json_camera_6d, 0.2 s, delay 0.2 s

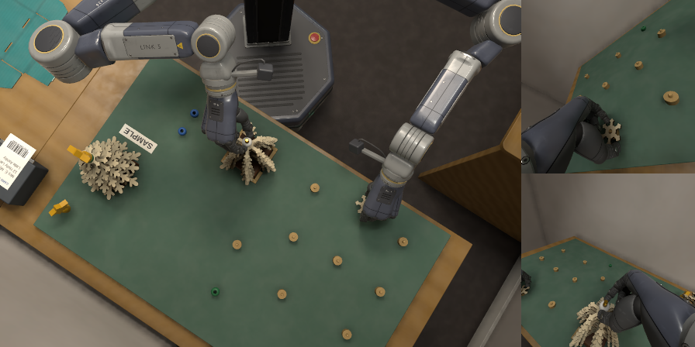R -32 -68 980, 38 30 88, -36 92 -16, 8, tips 16 30 125, 15 62 126, 7 44 69, -10 41 61, -22 40 55. L 257 76 1137, -1 16 99, 29 -94 16, 24, tips 15 -20 125, 15 -74 126, 6 -44 74, -10 -40 66, -21 -39 60. Base. Camera 1173, 0 -12 -99
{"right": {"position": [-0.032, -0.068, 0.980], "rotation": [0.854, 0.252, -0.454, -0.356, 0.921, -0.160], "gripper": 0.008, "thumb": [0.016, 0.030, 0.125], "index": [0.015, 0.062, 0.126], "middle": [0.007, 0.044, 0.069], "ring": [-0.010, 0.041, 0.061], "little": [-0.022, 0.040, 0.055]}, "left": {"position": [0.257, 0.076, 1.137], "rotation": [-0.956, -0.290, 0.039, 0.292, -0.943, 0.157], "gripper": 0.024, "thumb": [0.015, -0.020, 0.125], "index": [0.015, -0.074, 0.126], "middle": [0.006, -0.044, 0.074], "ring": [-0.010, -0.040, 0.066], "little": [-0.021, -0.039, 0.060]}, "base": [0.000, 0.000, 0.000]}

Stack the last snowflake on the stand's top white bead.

{"right": {"position": [-0.032, -0.067, 0.992], "rotation": [0.855, 0.251, -0.454, -0.356, 0.921, -0.161], "gripper": 0.007, "thumb": [0.016, 0.030, 0.125], "index": [0.015, 0.062, 0.126], "middle": [0.007, 0.044, 0.070], "ring": [-0.010, 0.040, 0.061], "little": [-0.021, 0.040, 0.055]}, "left": {"position": [0.256, 0.075, 1.136], "rotation": [-0.956, -0.290, 0.038, 0.292, -0.943, 0.159], "gripper": 0.014, "thumb": [0.015, -0.025, 0.124], "index": [0.015, -0.064, 0.125], "middle": [0.006, -0.044, 0.074], "ring": [-0.010, -0.040, 0.066], "little": [-0.022, -0.039, 0.059]}, "base": [0.000, 0.000, 0.001]}
